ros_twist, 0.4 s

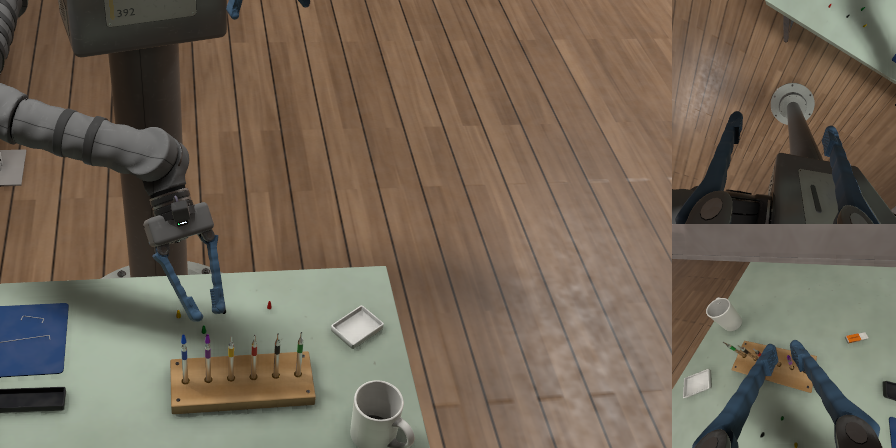R 773 -83 189, 73 10 -68, 14 -99 0, 21. L 291 177 418, 0 0 -100, 6 -100 0, 124. Camera 1761 -350 1347, -66 32 -68, 37 93 8

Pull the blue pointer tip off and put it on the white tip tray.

right_twist: {linear: {x: 0.005, y: -0.045, z: -0.026}, angular: {x: 0.00, y: 0.00, z: -0.04}}
right_gripper: {position: 0.021}
left_twist: {linear: {x: 0.000, y: 0.000, z: 0.000}, angular: {x: 0.00, y: 0.00, z: 0.00}}
left_gripper: {position: 0.124}
